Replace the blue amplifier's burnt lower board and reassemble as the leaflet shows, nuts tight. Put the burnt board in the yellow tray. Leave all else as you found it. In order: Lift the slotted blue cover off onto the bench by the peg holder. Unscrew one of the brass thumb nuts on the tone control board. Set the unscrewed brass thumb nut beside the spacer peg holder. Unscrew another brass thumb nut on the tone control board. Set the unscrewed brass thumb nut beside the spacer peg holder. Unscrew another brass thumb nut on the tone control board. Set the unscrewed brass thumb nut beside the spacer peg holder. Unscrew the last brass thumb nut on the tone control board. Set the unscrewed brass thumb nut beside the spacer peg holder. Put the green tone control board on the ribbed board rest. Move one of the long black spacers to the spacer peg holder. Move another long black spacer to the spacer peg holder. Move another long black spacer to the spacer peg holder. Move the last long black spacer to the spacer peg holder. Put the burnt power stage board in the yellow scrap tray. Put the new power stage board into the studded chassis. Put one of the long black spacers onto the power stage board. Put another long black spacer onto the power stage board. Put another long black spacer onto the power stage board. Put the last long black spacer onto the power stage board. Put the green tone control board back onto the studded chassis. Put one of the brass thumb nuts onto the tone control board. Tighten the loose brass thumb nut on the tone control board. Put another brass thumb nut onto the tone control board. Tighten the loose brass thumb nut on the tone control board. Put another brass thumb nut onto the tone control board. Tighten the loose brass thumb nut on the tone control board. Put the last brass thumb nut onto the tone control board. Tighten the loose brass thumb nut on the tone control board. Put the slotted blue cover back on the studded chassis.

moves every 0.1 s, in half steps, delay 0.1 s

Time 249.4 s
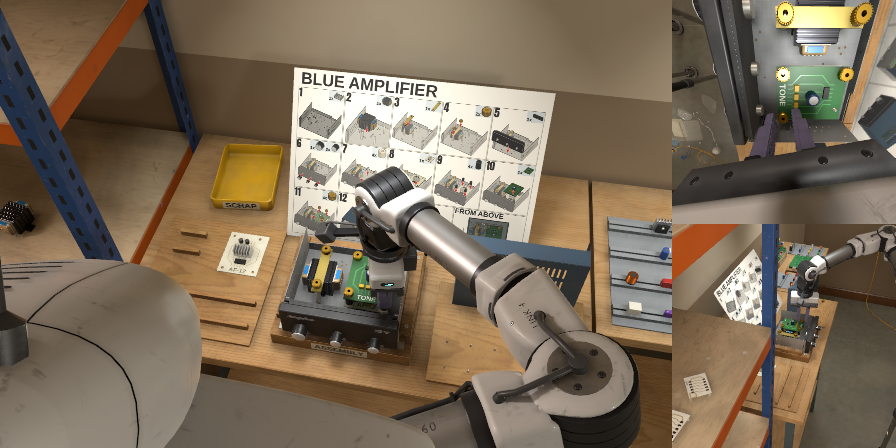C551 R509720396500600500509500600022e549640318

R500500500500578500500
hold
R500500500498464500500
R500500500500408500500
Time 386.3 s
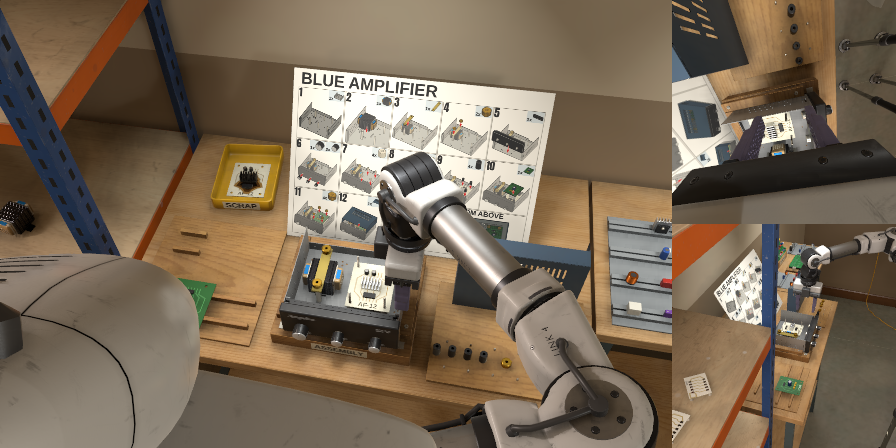C551 R518711392500600501480501402050e551643308

R542518456500500500500
R528534471
R515552485
R506556494
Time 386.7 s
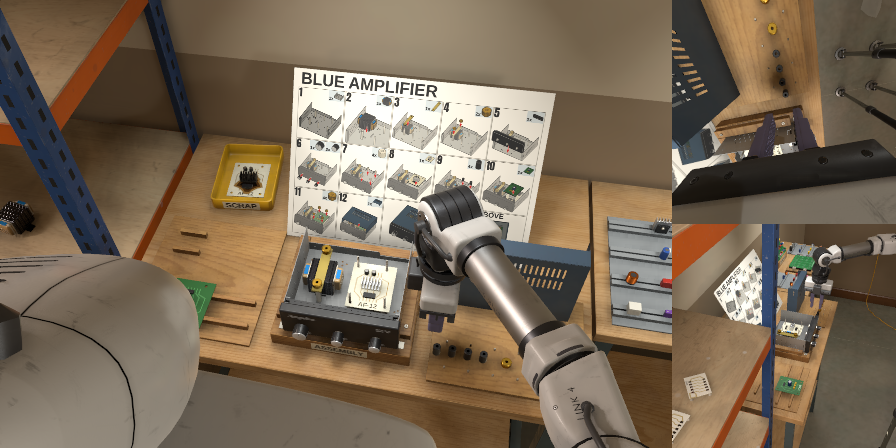C551 R528715382500600500480500402026e552645295

R502548498
R500530500
hold
R500502500
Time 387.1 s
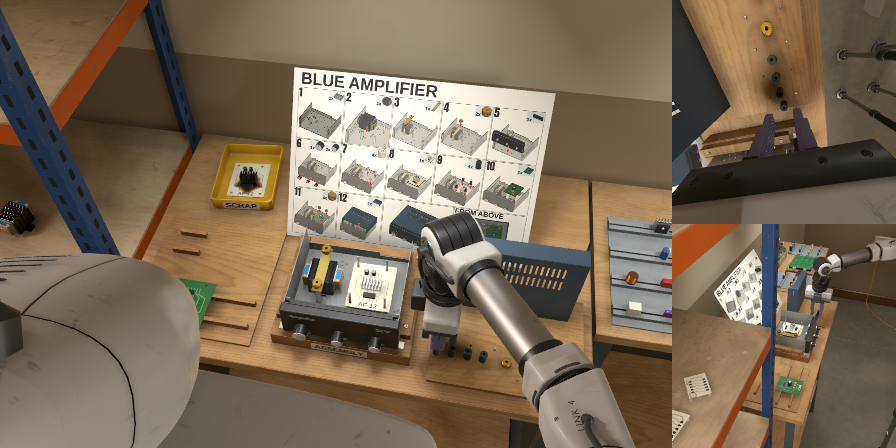C551 R529725381500600500480500402026e552650295

hold
hold
R500518500
R500534500
R500536500
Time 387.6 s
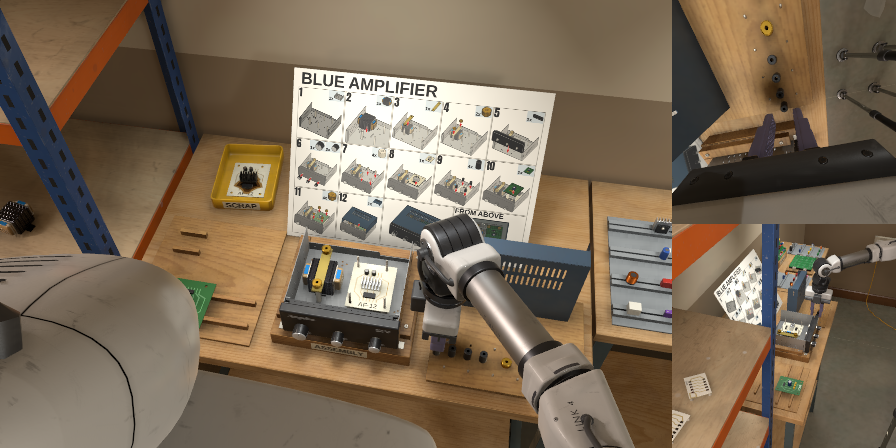C551 R529727381500600500480500402026e552650296

R500530500
R500520500
R500510500
hold
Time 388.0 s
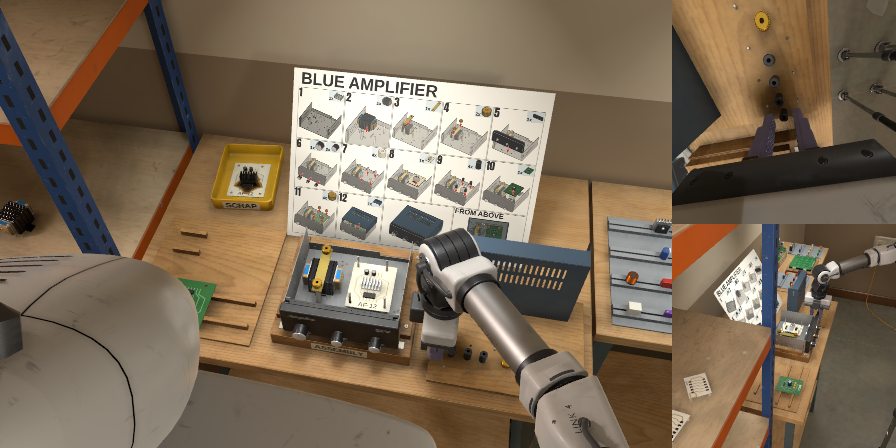C551 R529733381500600500480500402026e553654296

hold
R500500500500500500482
hold
hold
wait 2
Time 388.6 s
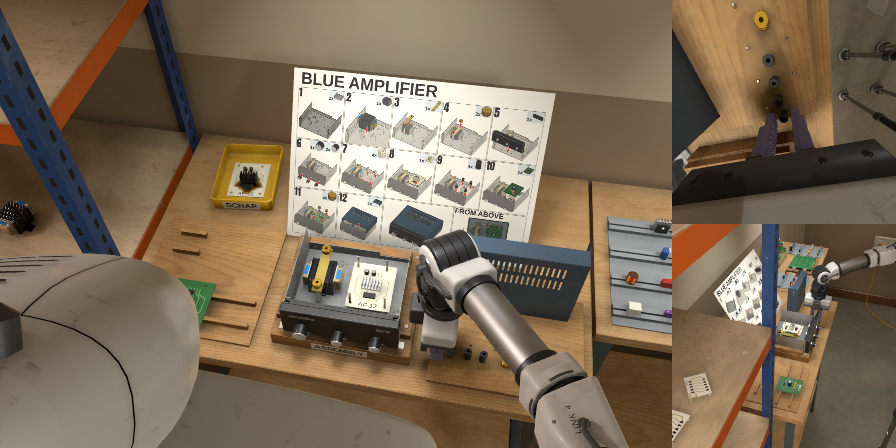C551 R529734381500600500480500402013e553654296

hold
hold
R500500500500500500497
R500500500500500500497
R500500500500500500497
R500500500500500500504
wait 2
R500488500
R500474500
R500458498
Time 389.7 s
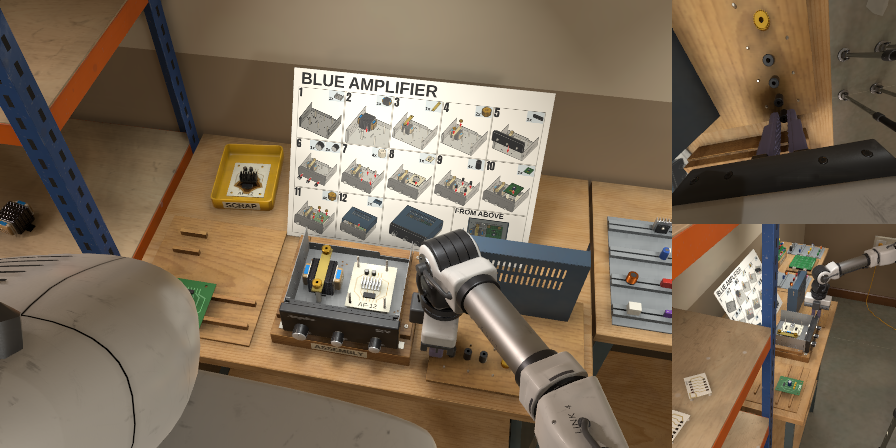C551 R529734381500600500480500402011e553653296

R498446500
R490430507
R479424517
R467436524
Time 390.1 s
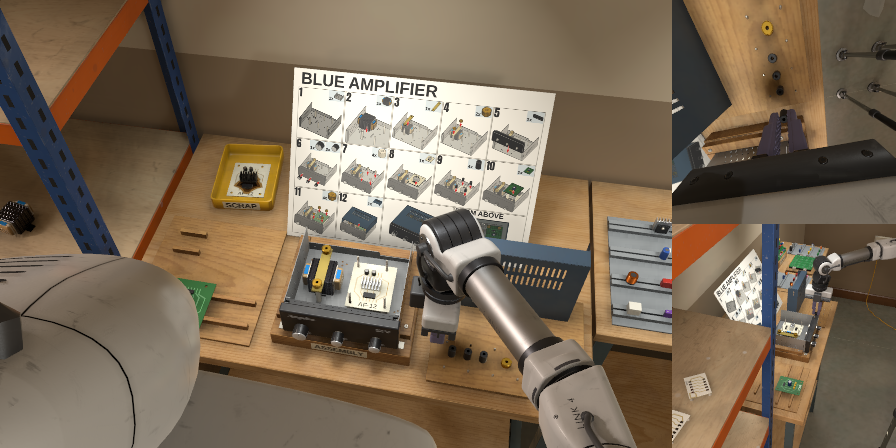C551 R528723381500600500480500402011e552647296

R454454530
R436472537
R420488542
R410496543e494500580
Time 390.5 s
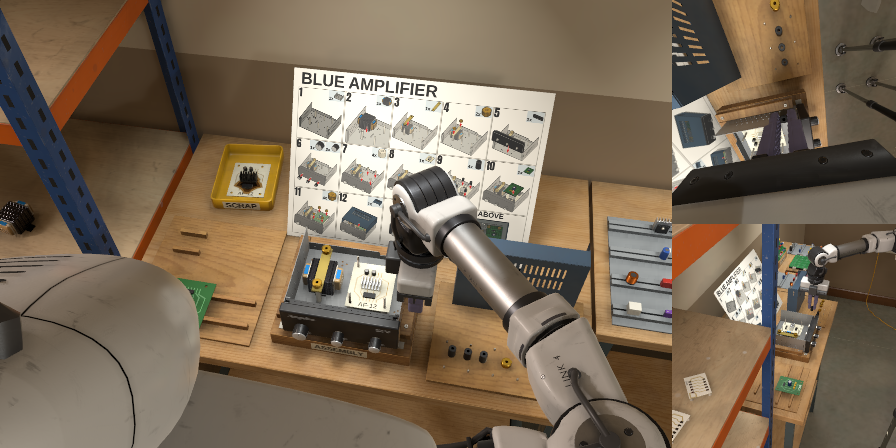C551 R518710388500600500480500402011e551641305

R412502543
R426510536
R447518525
R469526514
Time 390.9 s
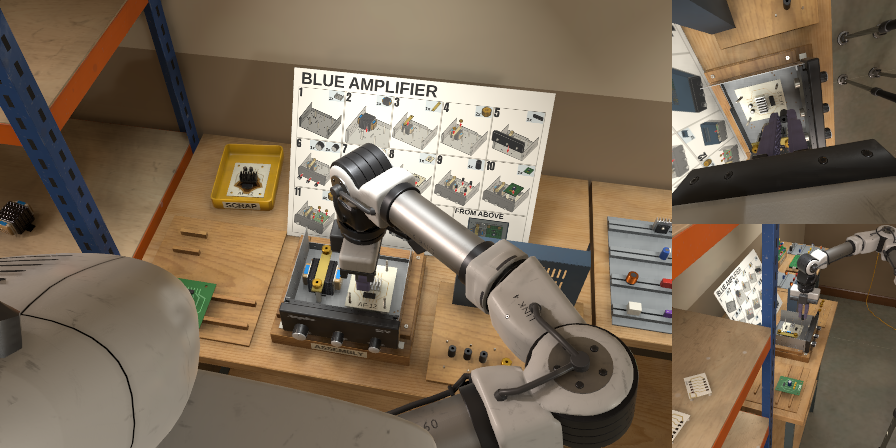C551 R501710396500600500480500402011e549641322

R486530507
R494520504
R498506500
hold
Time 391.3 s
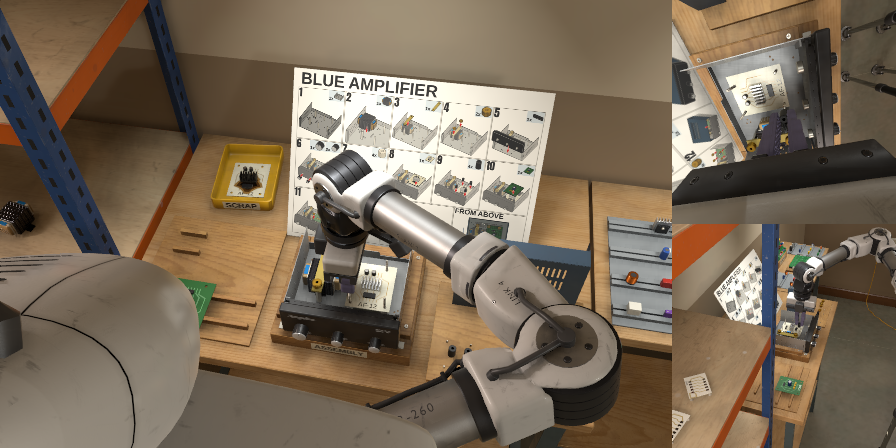C551 R495716399500600500480500402011e548643327

hold
hold
R500504500
R498506498
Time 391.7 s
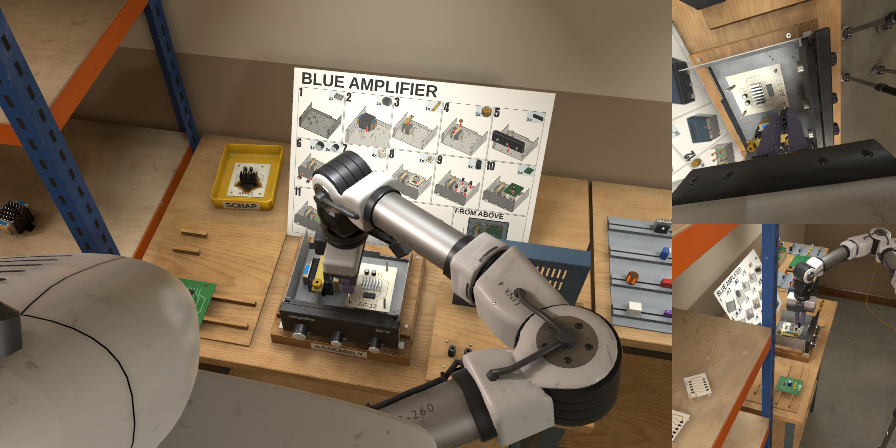C551 R495716399500600500480500402011e548643327

R498508498
R500510500
R500510500
R500510500
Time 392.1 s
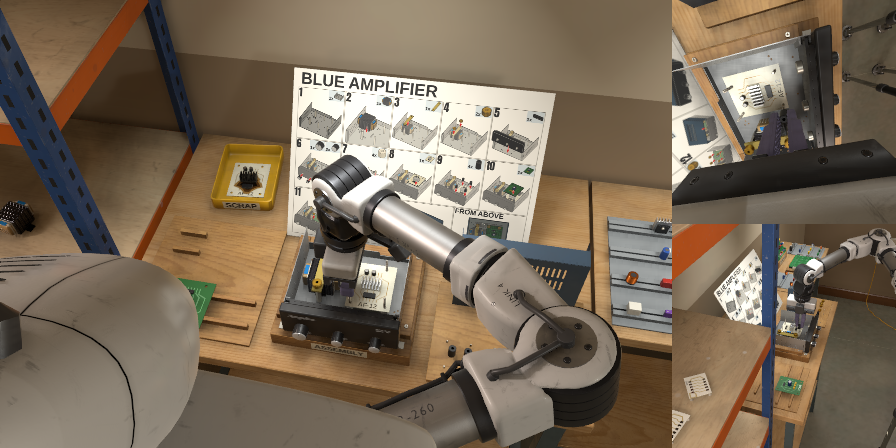C551 R495718399500600500480500402011e548644327

R500510500
R500510500
R500510500
R500510500
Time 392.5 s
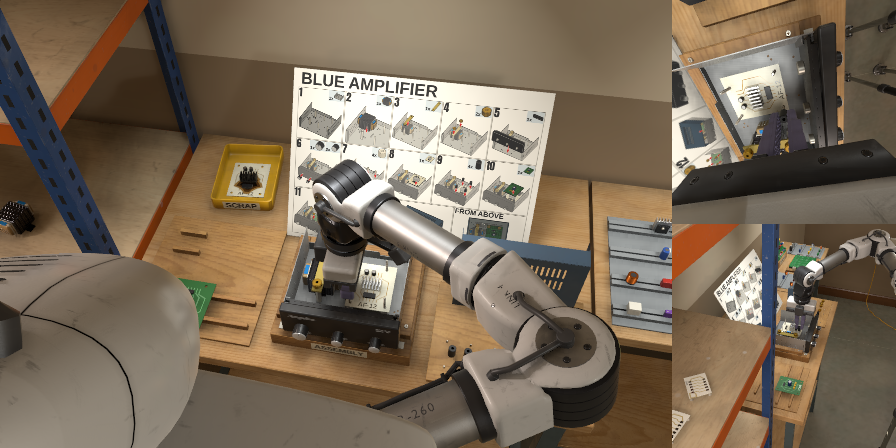C551 R495720399500600500480500402011e548645328

R500510500
R500510500
R500510500
R500510500
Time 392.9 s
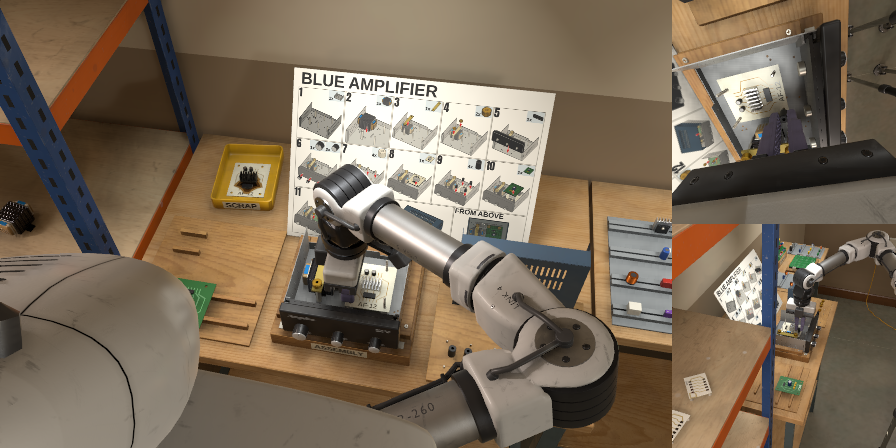C551 R495722399500600500480500402011e548646328

R500510500
R500510500
R500512500
R500510500
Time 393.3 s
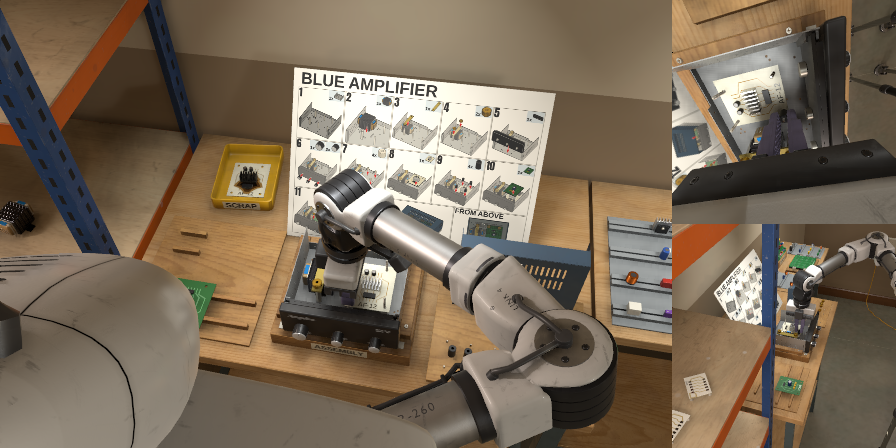C551 R495724399500600500480500402011e548647328

R500506500
R500500500
hold
hold
hold
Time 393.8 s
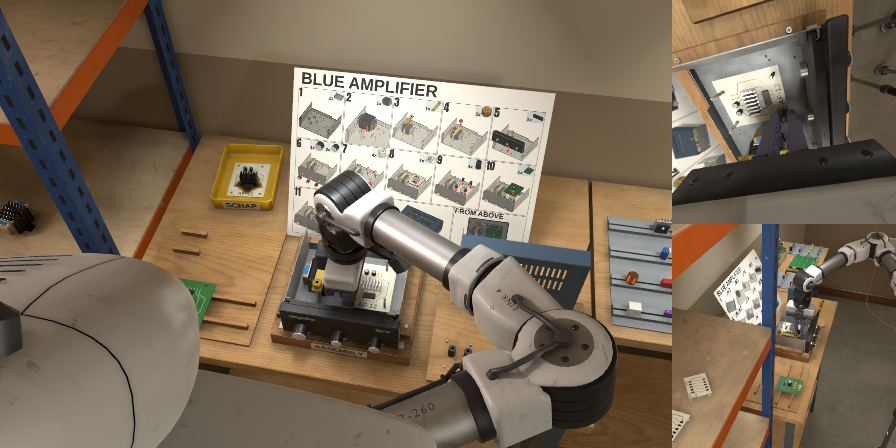C551 R495725399500600500480500402011e548648328

hold
hold
R500500500500500500515
hold
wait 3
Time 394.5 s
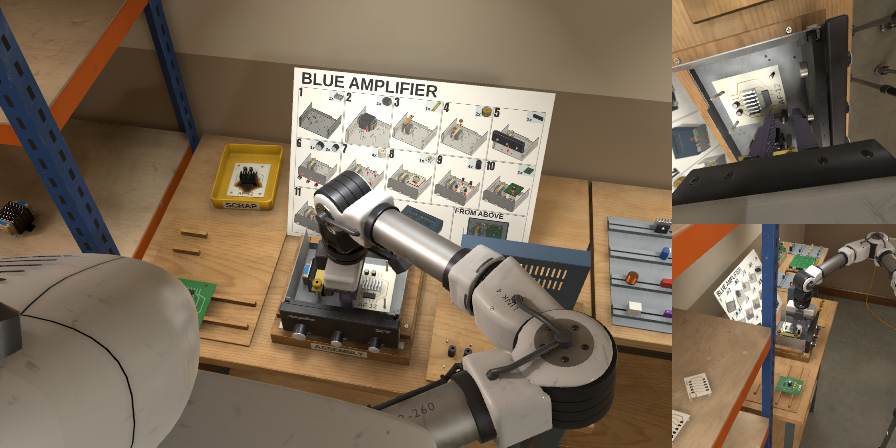C551 R495725399500600500480500402026e548648328

hold
R500494500
R500482500
R500466500
R500452500
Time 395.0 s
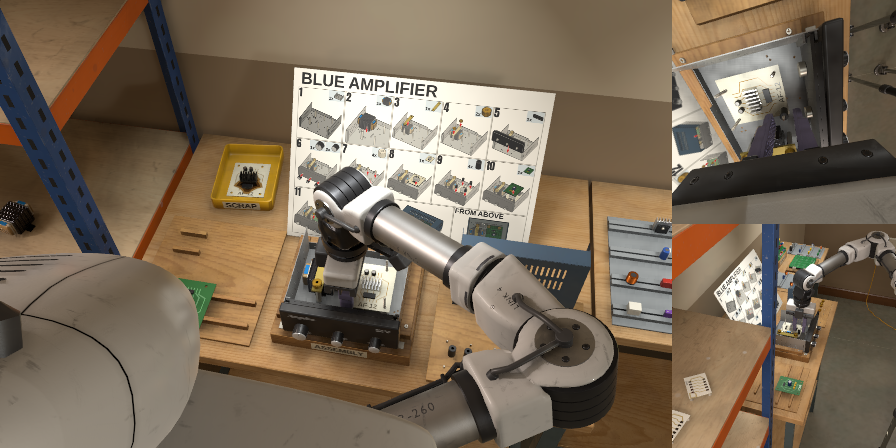C551 R495722399500600500480500402026e548647328

R504452498
R510460495
R527472485
R549484475
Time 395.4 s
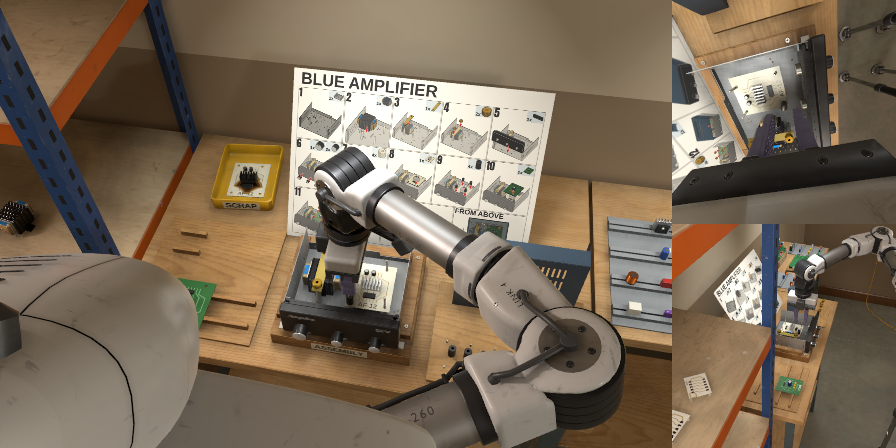C551 R497713398500600500480500402026e548642326

R572492462
R589498455
R595500453
R591502455
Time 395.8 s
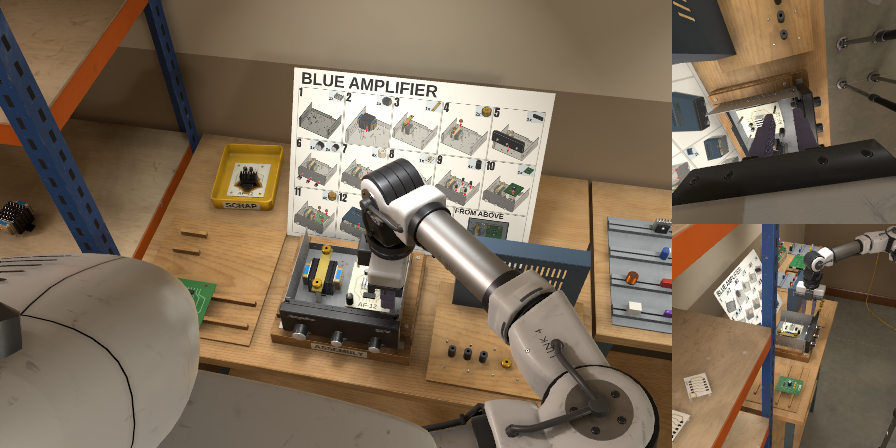C551 R513711389500600500480500402026e551642310

R578508460
R564520469
R549536479
R537552488
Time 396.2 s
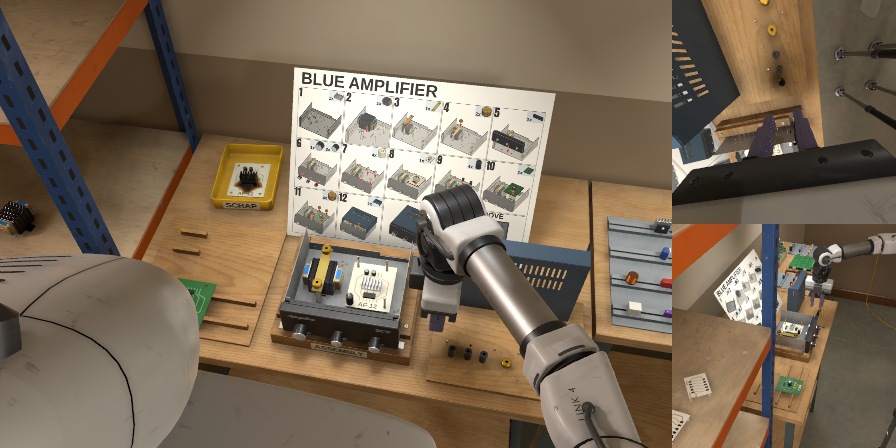C551 R529714381500600500480500402026e551644295

R526554493
R516546495
R510528497
hold
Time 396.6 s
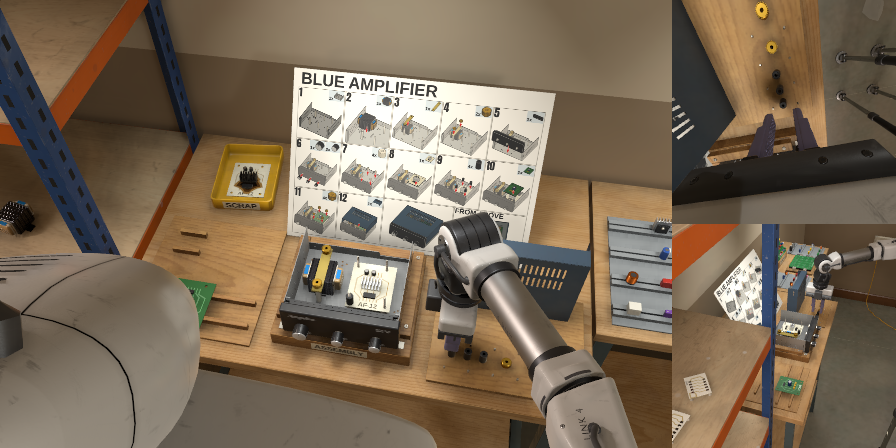C551 R534725380500600500480500402026e552649293

R500502500
hold
hold
R502518500
R502534500
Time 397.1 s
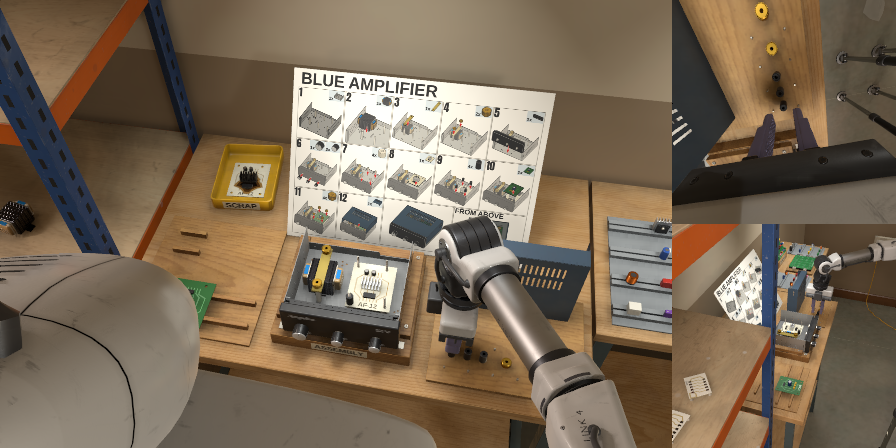C551 R534725380500600500480500402026e552650293

R502536502
R500530500
R500520500
R500510500
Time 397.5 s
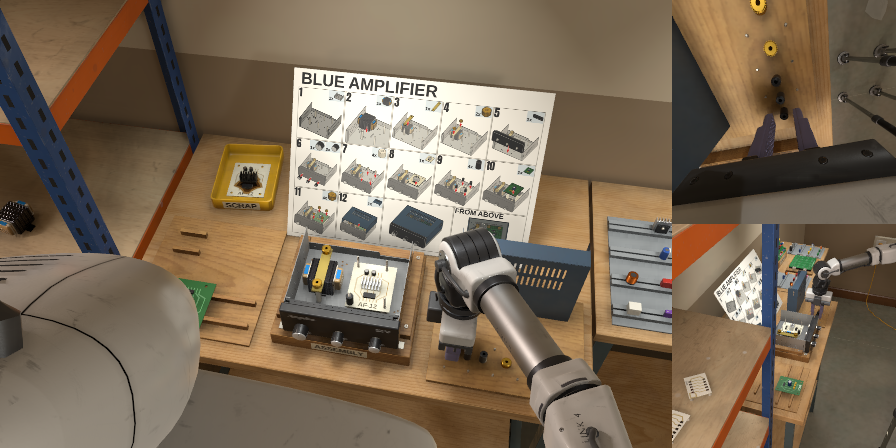C551 R535732380500600500480500402026e553654294

hold
hold
R500500500500500500481
hold
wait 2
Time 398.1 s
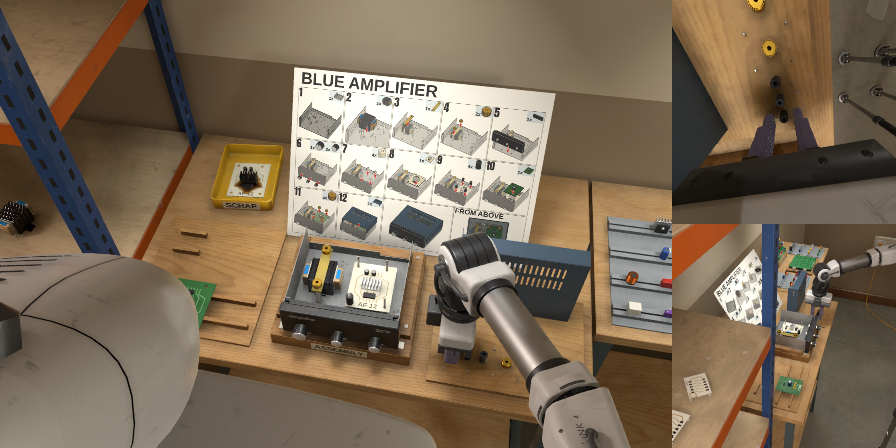C551 R535734380500600500480500402026e553654294

hold
hold
hold
hold
R500488500500500500504
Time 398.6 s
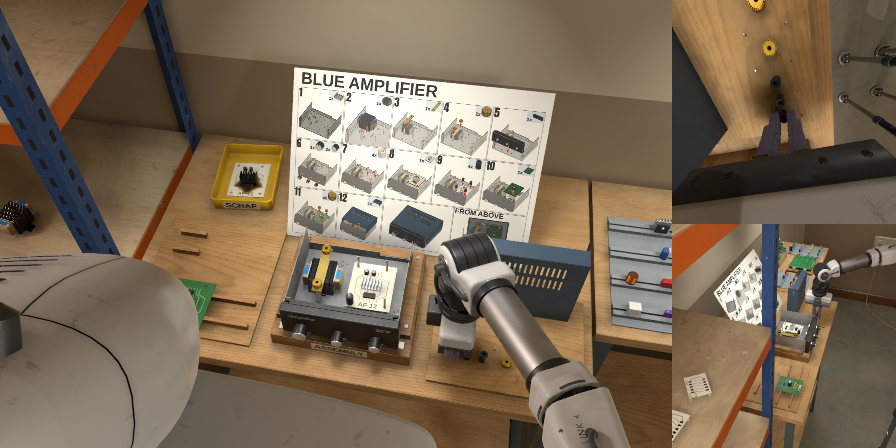C551 R535734380500600500480500402011e553654294

R500474500
R498456500
R496440504
R485432515
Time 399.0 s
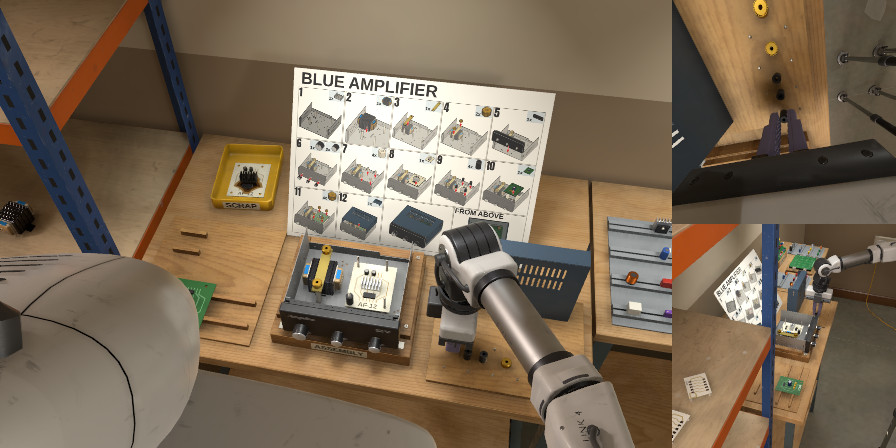C551 R534727380500600500480500402011e552651293

R472434529
R453440550
R436450567
R422468578
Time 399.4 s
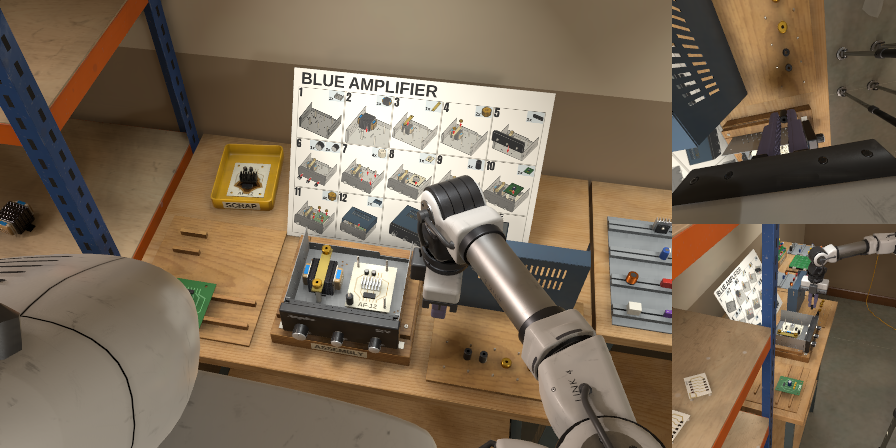C551 R529714386500600500480500402011e552644300

R415486583
R415496585
R417500582
R430508568
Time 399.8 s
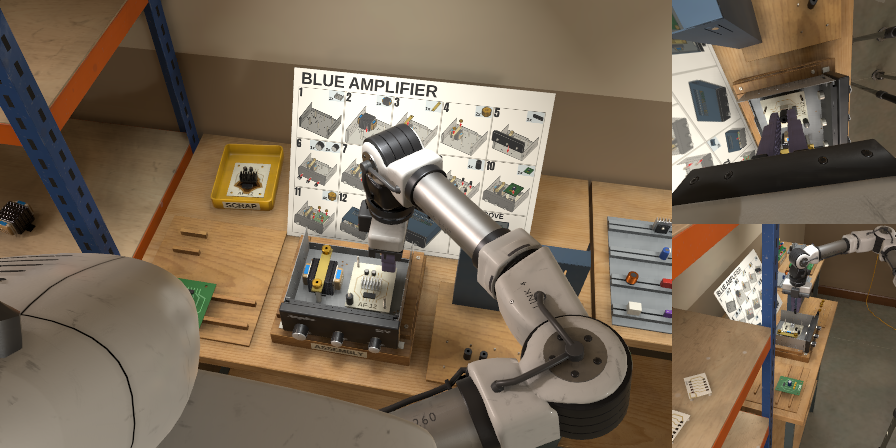C551 R509710406500600499480499402011e548641323

R449516551
R470526530
R485532515
R494522504
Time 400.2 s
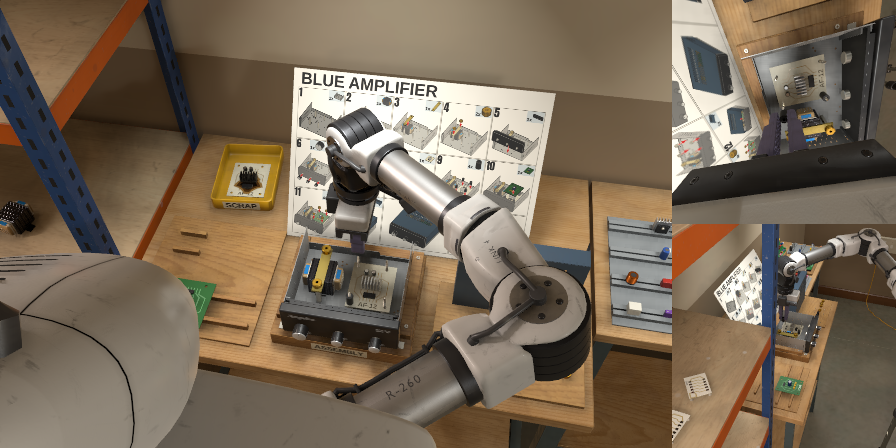C551 R499714416500600500480500402011e544643338

hold
hold
R502500500
hold
R500504500
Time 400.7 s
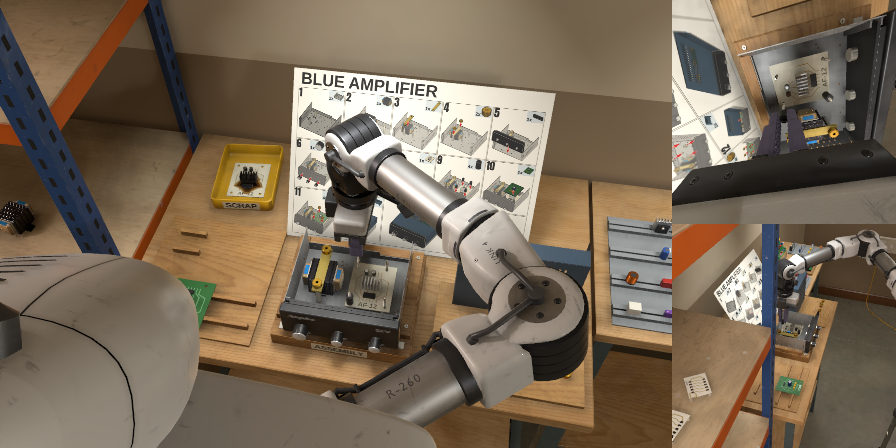C551 R499716416500600500480500402011e544645339

R500506500
R500508500
R500510500
R500510500
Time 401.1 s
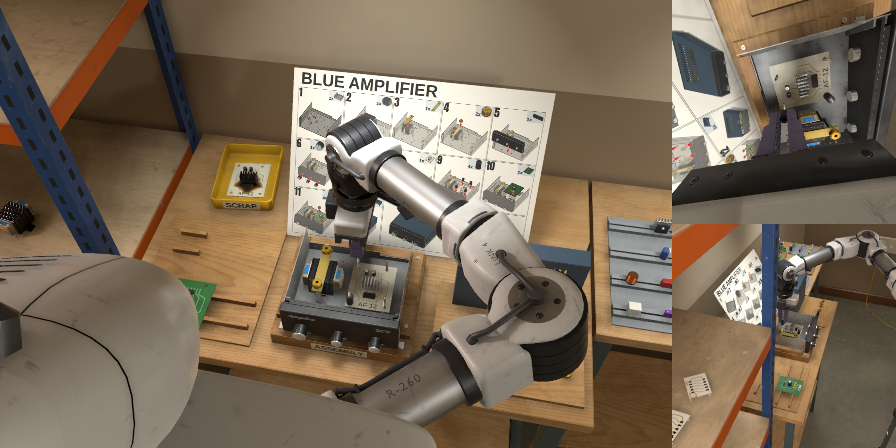C551 R499717416500600500480500402011e544645339

R500510500
R500510500
R500510500
R500510500
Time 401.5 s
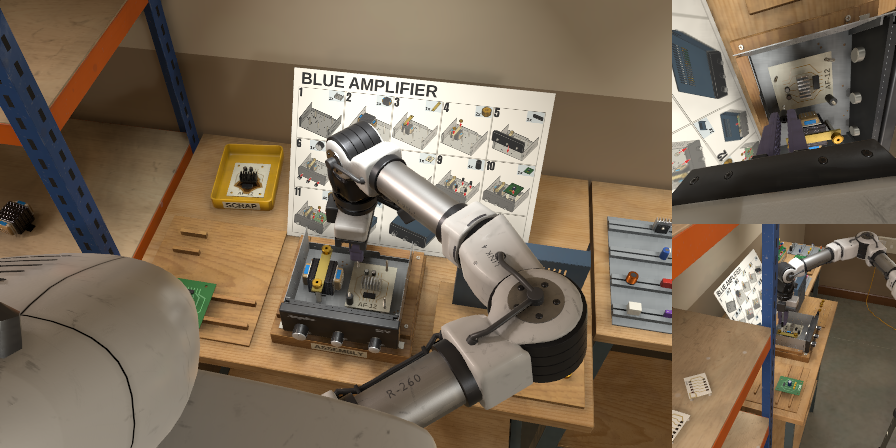C551 R499719416500600500480500402011e544646340

R500510500
R500510500
R500510500
R500510500
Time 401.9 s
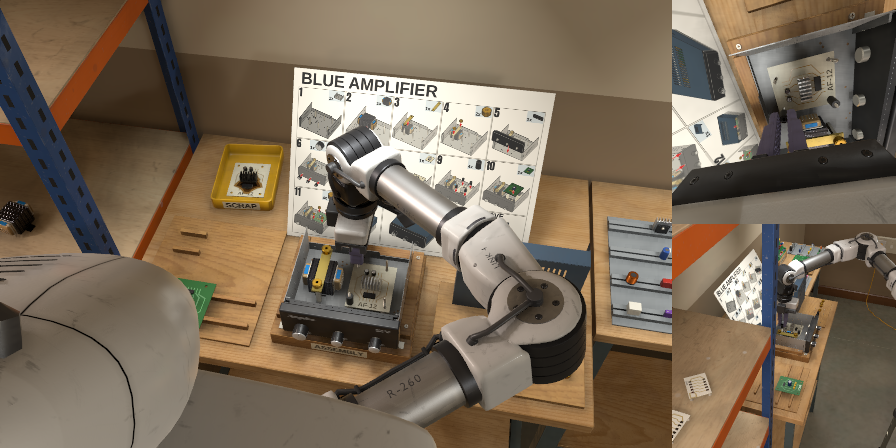C551 R499722416500600500480500402011e544648340

R500510500
R500510500
R500510500
R500510500
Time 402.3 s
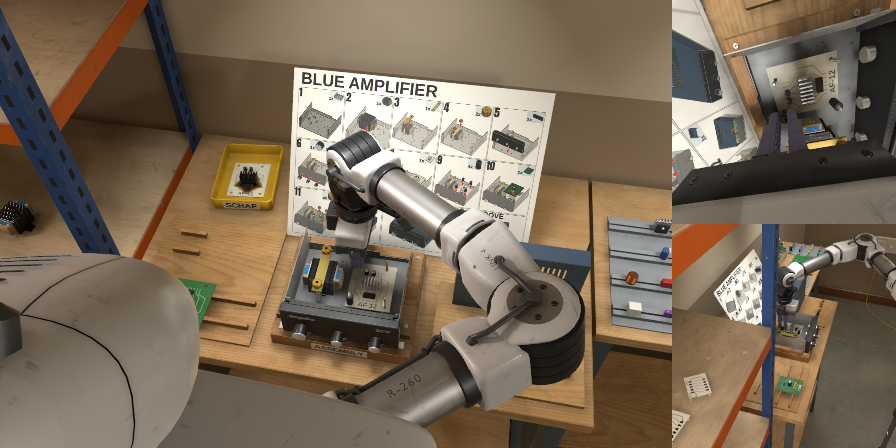C551 R499724416500600500480500402011e544649340

R500510500
hold
hold
R500500500
hold
